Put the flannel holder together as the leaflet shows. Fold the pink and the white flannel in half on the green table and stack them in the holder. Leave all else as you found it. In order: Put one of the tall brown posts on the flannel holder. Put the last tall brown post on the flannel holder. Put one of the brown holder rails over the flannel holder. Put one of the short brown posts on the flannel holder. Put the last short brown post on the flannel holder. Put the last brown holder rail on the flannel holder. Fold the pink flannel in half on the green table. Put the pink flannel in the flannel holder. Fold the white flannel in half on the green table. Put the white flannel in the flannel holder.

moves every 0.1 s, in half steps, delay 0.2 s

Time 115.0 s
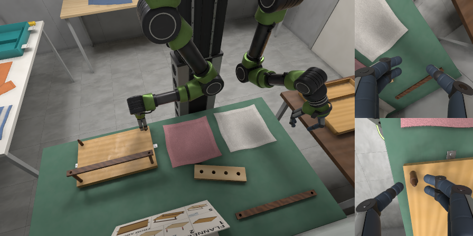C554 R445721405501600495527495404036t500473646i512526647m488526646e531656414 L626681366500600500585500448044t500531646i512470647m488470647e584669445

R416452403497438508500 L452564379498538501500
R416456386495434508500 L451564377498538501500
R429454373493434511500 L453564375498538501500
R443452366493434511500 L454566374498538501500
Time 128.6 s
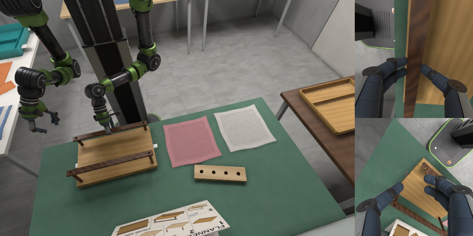C554 R350678374500600500549500587036t500473646i512526647m488526646e347669460 L403719394499600500526500403021t500519645i512481647m488481647e455670476

L501524502
hold
L501508502
hold
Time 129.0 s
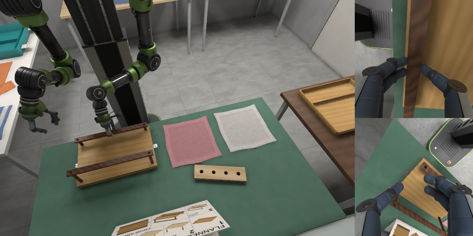C554 R350678374500600500549500587036t500473646i512526647m488526646e347669460 L403723394500600500526500403021t500519645i512481647m488481647e455670476

hold
Lt500491497i500509497m500508497
Lt500497499i500503499m500503499
Lt500501500i500499500m500499500
Lt500502500i500498500m500498500
Lt500503500i500497500m500497500
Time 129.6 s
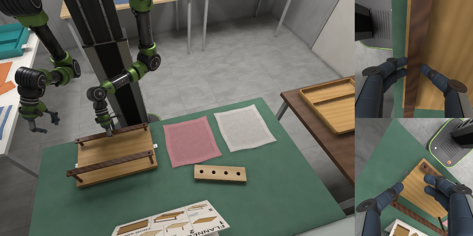C554 R350678374500600500549500587036t500473646i512526647m488526646e347669460 L403723394499600500526500403022t500520645i512481647m488481646e455670476

Lt500504500i500496500m500496500
Lt500510500i500490500m500490500
hold
hold
hold
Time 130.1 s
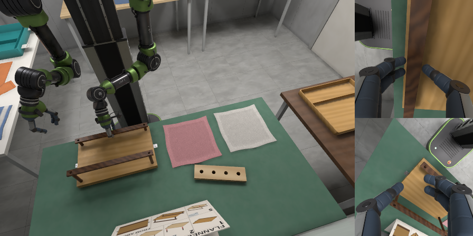C554 R350678374500600500549500587036t500473646i512526647m488526646e347669460 L403723394499600500526500403032t500525645i512476647m488476647e455670476

Lm500499500
hold
hold
R520500497500498500500t500499500i500501500m500501500 L501478502t500497499i500503499m500502499
R542504493500494500500 L503458503t500487497i500511497m500510498
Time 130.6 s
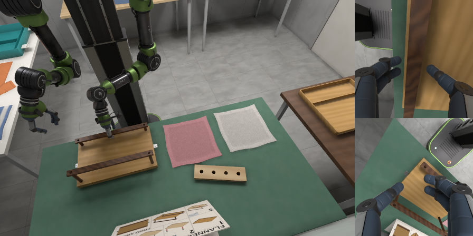C554 R350678374500600500549500587036t500473646i512526647m488526646e347669460 L403723394499600500526500403045t500532645i512470647m488469647e455670476

R571508484500488500500 L513438499500498500500t500497499i500504499m500503499
R595510479502486499500 L528432494500496500500t500486497i500511498m500511498
R615512471502482499500 L558434483502492499500t500504502i500497501m500498501
R627514469502480499500 L587440471503488501500
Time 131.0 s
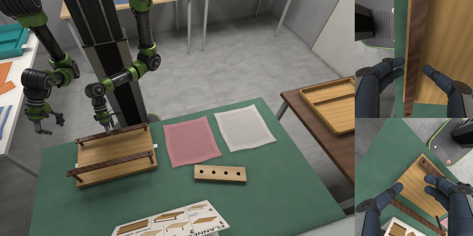C554 R358679372500600500545500589038t500472646i512527647m488527646e347669458 L404716393500600500526500404032t500525644i512476645m488475645e455670476

R624514470502480499500 L614450461503486501500
R612512475502484499500 L625458457502486499500i500497501
R587510482502488499500 L622464456502488499500
R563506487502490499500 L609470459502492499500
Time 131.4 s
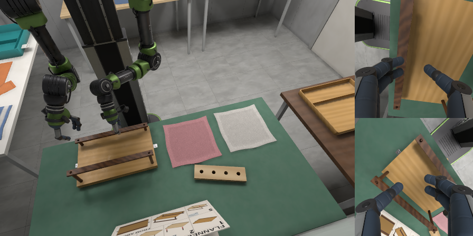C554 R379681366499600502535499594038t500472646i512527647m488527646e350670448 L419706388499600501533502406036t500527645i512474646m488474646e456670477

R534504494 L586478467501494497500
R515500499 L562484477501494497500
L536490487499496498500
R499498503499500498500
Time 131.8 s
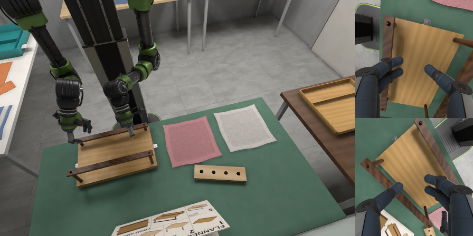C554 R390683363499600503530498596038t500472646i512527647m488527646e354669441 L438701380499600503538503408038t500528646i512473647m488473646e455670475

hold
hold
hold
hold
